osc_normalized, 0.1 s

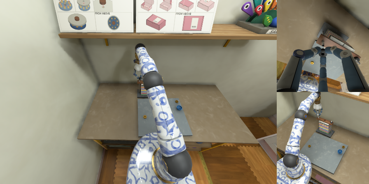R 661 148 241, 0 0 -100, 0 -100 0, 17, tips 0 -14 146, 12 8 145, -18 12 147. Base. Camera 19 152 776, 66 1 -75, 1 -100 0

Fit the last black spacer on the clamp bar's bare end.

[0.000, 0.000, 0.000, 0.000, 0.000, 0.000, 0.97, 0.000, 0.000, 0.000, 0.000, 0.000, 0.000, 0.000, 0.000, 0.000, 0.000, 0.000, 0.000]
